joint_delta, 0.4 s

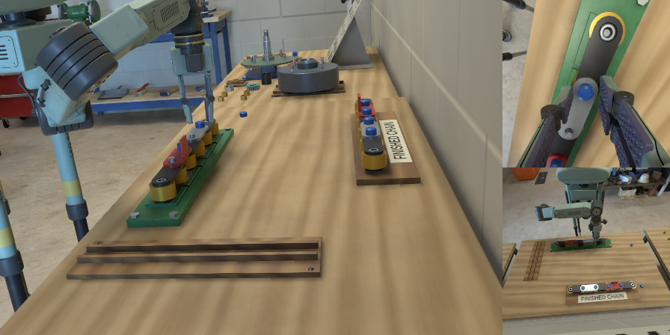R joints 55 108 -59 134 -56 98 -30, 496 93 92, 0 0 -100, 90 44 0, 32. Torso joints 581. Base. Camera 933 -1031 380, -26 90 -33, 96 25 -9

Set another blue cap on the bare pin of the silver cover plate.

R351541463434496484581500
